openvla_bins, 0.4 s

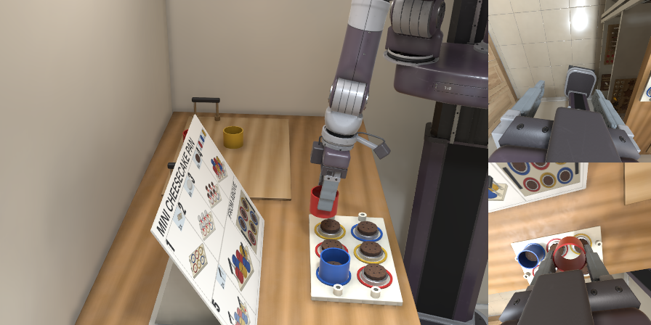R 168 69 1168, -13 87 48, 10 -47 87, 57. L 659 52 967, 0 88 47, -95 -15 28, 94. Base. Camera 1594, 0 -88 -47

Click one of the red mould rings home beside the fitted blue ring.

171 159 74 128 128 128 130 128 128 128 128 128 128 255 128 128 128
